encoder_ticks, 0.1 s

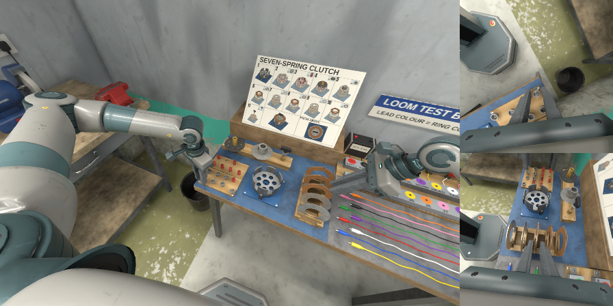R joints 82 57 -92 114 -82 58 -33, 550 -187 118, 4 50 -87, 100 -9 0, 18. L joints 78 56 -100 122 -106 77 -137, 483 286 19, 0 0 -100, 43 90 0, 29. Torso joints 716. Base. Camera 130 28 632, 63 24 -74, 35 -94 0
2979,2695,1001,3347,1111,2702,1677,18,2938,2685,913,3434,837,2927,487,29,716,0,0,2048

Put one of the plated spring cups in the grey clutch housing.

2979,2695,1001,3347,1112,2702,1677,18,2937,2684,913,3433,838,2927,487,10,716,0,0,2048
